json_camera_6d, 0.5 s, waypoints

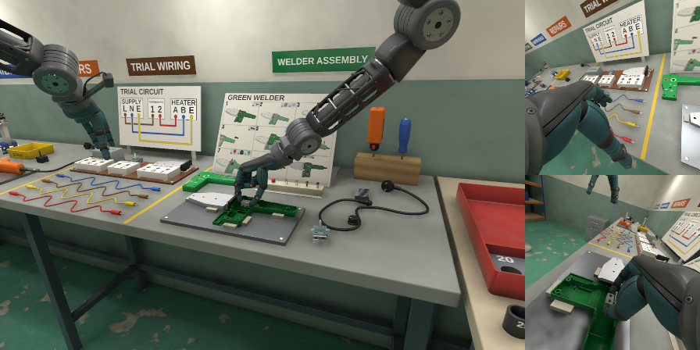R -42 64 840, -23 96 15, -89 -27 36, 14, tips 15 27 124, 16 66 125, 6 45 63, -10 43 56. L -383 -65 779, 18 89 42, 37 33 -87, 96, tips 15 12 123, 21 -106 124, 4 -106 125, -13 -107 122. Base. Camera 399, -4 -93 -36
{"right": {"position": [-0.042, 0.064, 0.840], "rotation": [-0.386, 0.047, -0.921, -0.892, -0.272, 0.360], "gripper": 0.014, "thumb": [0.015, 0.027, 0.124], "index": [0.016, 0.066, 0.125], "middle": [0.006, 0.045, 0.063], "ring": [-0.010, 0.043, 0.056]}, "left": {"position": [-0.383, -0.065, 0.779], "rotation": [0.912, -0.309, 0.268, 0.368, 0.332, -0.869], "gripper": 0.096, "thumb": [0.015, 0.012, 0.123], "index": [0.021, -0.106, 0.124], "middle": [0.004, -0.106, 0.125], "ring": [-0.013, -0.107, 0.122]}, "base": [0.000, 0.000, 0.000]}

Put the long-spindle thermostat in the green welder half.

{"right": {"position": [-0.033, 0.032, 0.836], "rotation": [-0.386, 0.048, -0.921, -0.892, -0.272, 0.360], "gripper": 0.015, "thumb": [0.015, 0.026, 0.124], "index": [0.015, 0.067, 0.125], "middle": [0.006, 0.044, 0.069], "ring": [-0.010, 0.041, 0.065]}, "left": {"position": [-0.382, -0.065, 0.779], "rotation": [0.912, -0.309, 0.268, 0.368, 0.332, -0.869], "gripper": 0.096, "thumb": [0.015, 0.012, 0.123], "index": [0.021, -0.106, 0.124], "middle": [0.004, -0.106, 0.125], "ring": [-0.013, -0.107, 0.122]}, "base": [0.000, 0.000, 0.000]}
